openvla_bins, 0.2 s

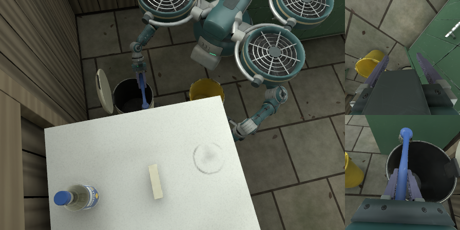R -180 -174 1473, 11 90 42, -98 17 -11, 24. L 286 124 1286, -21 32 92, -58 72 -38, 80. Camera 1726, 6 -31 -95

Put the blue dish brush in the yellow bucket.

154 114 116 137 135 123 0 128 128 128 128 128 128 255
